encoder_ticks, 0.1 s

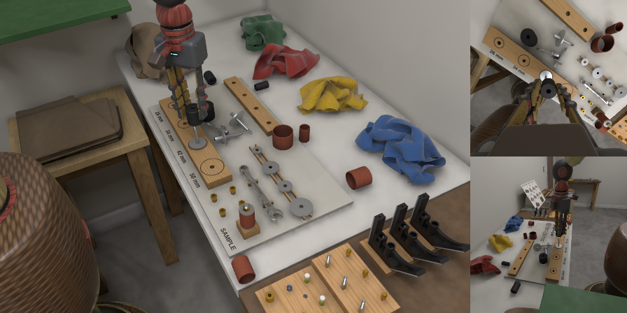R joints -6 10 20 111 -1 38 -32, 512 50 146, 1 -1 -100, 63 -78 1, 34. Torso joints 244. Base. Camera 310 -681 705, 27 67 -69, 90 -43 -7
1979,2161,2273,3313,2039,2485,1684,34,244,0,0,2048

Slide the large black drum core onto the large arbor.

1976,2159,2277,3319,2051,2477,1673,27,244,0,0,2048
